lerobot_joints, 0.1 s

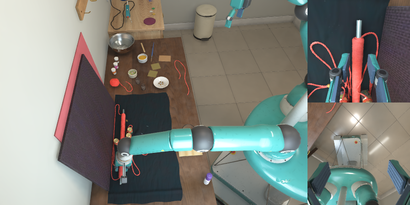R joints -24 32 49 -19 106 20, 505 -131 441, 0 0 -100, 0 -100 0, 96. L joints 42 58 41 -18 54 -82, 538 656 53, 17 17 -97, 69 69 24, 32. Torso joints 516. Camera 156 790 1038, 43 -42 -80, -74 -67 -4
{"right_j1.pos": -23.8, "right_j2.pos": 32.3, "right_j3.pos": 48.9, "right_j4.pos": -19.1, "right_j5.pos": 106.3, "right_j6.pos": 19.5, "right_grip.pos": 100, "left_j1.pos": 42.1, "left_j2.pos": 58.1, "left_j3.pos": 40.7, "left_j4.pos": -17.9, "left_j5.pos": 54.4, "left_j6.pos": -82.0, "left_grip.pos": 33, "t1.pos": 516.1}

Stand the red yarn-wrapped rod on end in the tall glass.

{"right_j1.pos": -23.8, "right_j2.pos": 32.2, "right_j3.pos": 49.1, "right_j4.pos": -19.1, "right_j5.pos": 106.2, "right_j6.pos": 19.5, "right_grip.pos": 100, "left_j1.pos": 42.6, "left_j2.pos": 62.0, "left_j3.pos": 36.0, "left_j4.pos": -17.7, "left_j5.pos": 55.8, "left_j6.pos": -82.5, "left_grip.pos": 33, "t1.pos": 516.2}
